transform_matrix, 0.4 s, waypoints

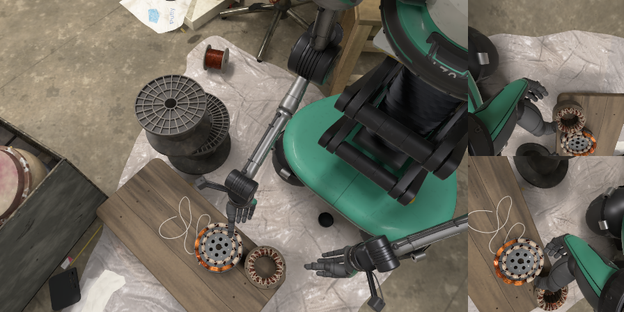R 466 -178 217, 56 33 -76, -65 -39 -65, 57, tips 15 11 125, 21 82 125, 4 83 125, -12 84 121, -28 86 109. L 408 68 232, 51 -65 -56, 34 -44 83, 61, tips 15 -9 124, 21 -85 125, 4 -86 125, -13 -86 122, -28 -87 109. Camera 630 -3 1181, -31 -30 -90, -67 74 -2
right matrix: 0.514 -0.650 0.559 0.466 -0.858 -0.392 0.334 -0.178 0.002 -0.651 -0.759 0.217; gripper: 0.057; thumb: 0.015 0.011 0.125; index: 0.021 0.082 0.125; middle: 0.004 0.083 0.125; ring: -0.012 0.084 0.121; little: -0.028 0.086 0.109
left matrix: 0.789 0.337 0.513 0.408 0.614 -0.441 -0.654 0.068 0.006 0.832 -0.555 0.232; gripper: 0.061; thumb: 0.015 -0.009 0.124; index: 0.021 -0.085 0.125; middle: 0.004 -0.086 0.125; ring: -0.013 -0.086 0.122; little: -0.028 -0.087 0.109

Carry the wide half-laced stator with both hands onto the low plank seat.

right matrix: 0.692 -0.550 0.469 0.449 -0.722 -0.530 0.444 -0.075 0.004 -0.646 -0.764 0.206; index: 0.021 0.083 0.125; ring: -0.012 0.083 0.121; little: -0.027 0.085 0.109
left matrix: 0.732 0.379 0.567 0.419 0.682 -0.416 -0.602 0.040 0.008 0.827 -0.563 0.191; middle: 0.004 -0.085 0.125
